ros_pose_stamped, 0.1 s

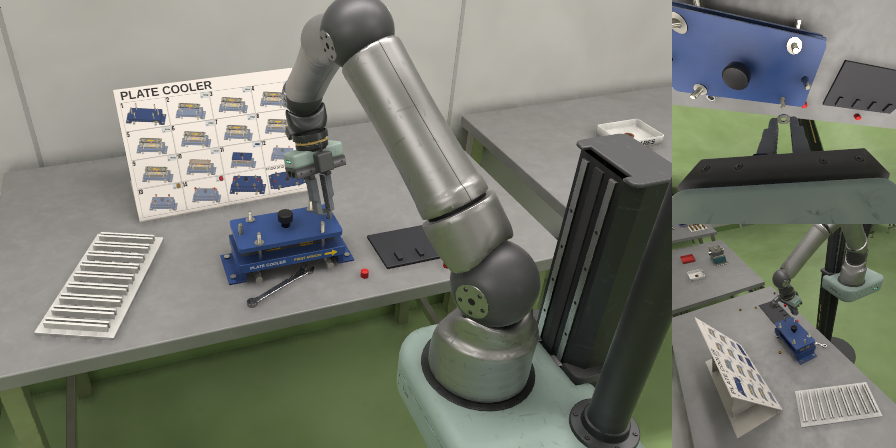R 129 -466 149, -8 33 -94, -97 -26 0, 17. Camera 461 558 856, -27 -77 -57, -95 32 2
pose: {position: {x: 0.1291, y: -0.4663, z: 0.1490}, orientation: {x: -0.782, y: 0.600, z: 0.135, w: 0.106}}
gripper: {position: 0.0166}

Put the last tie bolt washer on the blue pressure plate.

pose: {position: {x: 0.1294, y: -0.4653, z: 0.1343}, orientation: {x: -0.781, y: 0.601, z: 0.134, w: 0.106}}
gripper: {position: 0.0000}
